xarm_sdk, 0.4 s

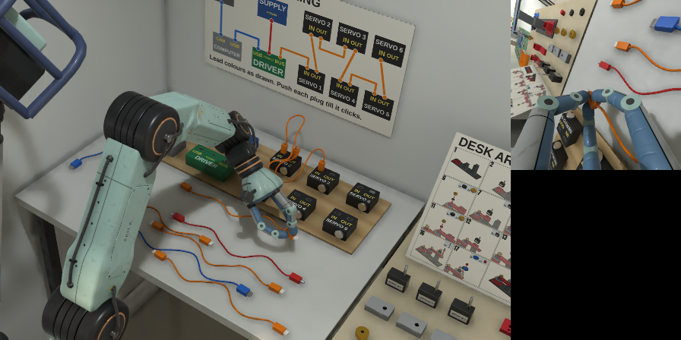R 420 -163 66, -14 -74 -66, 9 65 -75, 15, tips 0 -20 145, 12 -5 142, -12 -7 142. Base. Camera -564 -673 1152, 66 40 -64, 56 -83 5
arm.set_servo_cartesian([420.4, -163.5, 65.9, -131.1, -1.6, 170.7])
arm.set_gripper_position(88)
arm.move_thumb(0.0, -20.0, 145.3)
arm.move_index(11.7, -5.1, 142.4)
arm.move_middle(-11.5, -6.8, 141.8)
base.move(0.0, 0.0, 0.0)

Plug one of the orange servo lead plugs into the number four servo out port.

arm.set_servo_cartesian([347.2, -184.2, 102.7, -144.1, -1.9, 159.1])
arm.set_gripper_position(136)
arm.move_thumb(0.0, -17.9, 144.7)
arm.move_index(-18.3, -8.3, 122.1)
arm.move_middle(18.4, -7.9, 122.5)
base.move(-0.1, 0.0, 0.0)
